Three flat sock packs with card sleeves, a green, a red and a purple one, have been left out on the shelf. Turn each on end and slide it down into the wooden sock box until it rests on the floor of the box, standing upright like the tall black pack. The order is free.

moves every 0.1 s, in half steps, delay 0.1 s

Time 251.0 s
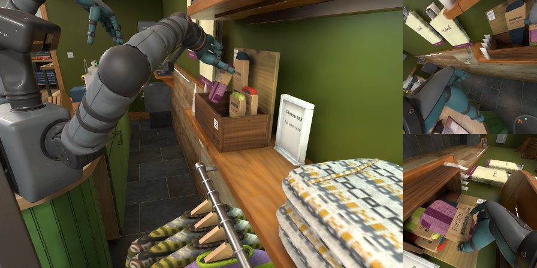C522 R518523443582555519477500597055t514497624i516590626m506544568r490541561l479540555e466512350 L423502457500600500448500415096t515512623i521394624m504394625r487393622l472396602e356494444

R496504499500500497500t500504501r500500501
R496528499506500486500l500500501e489500483
R496554499513500473500e479500473
R491560497513500473500e484502476
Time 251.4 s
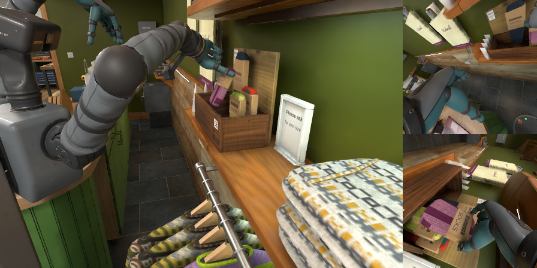C522 R518527443586548520477499597055t514497625i516590626m506544569r490541562l479540556e465512349 L423502457500600500448500415096t515512623i521394624m504394625r487393622l472396602e356494444

R490558499510498479500e515526481
R490560501507498484500t504504501i500497500e551560483
R494566503504498490500e559576488
R497570503
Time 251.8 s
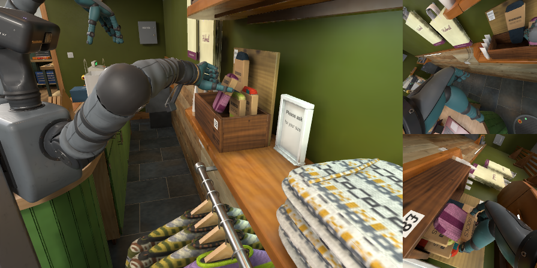C522 R517540443591532525475496597056t512496624i515590625m506544569r490541562l479540556e468518343 L422501457500600500448500415096t515512623i521394624m504394625r487393622l472396602e356494444

R496564501
R493550499
R491536497500502500500
R490526496501502499500
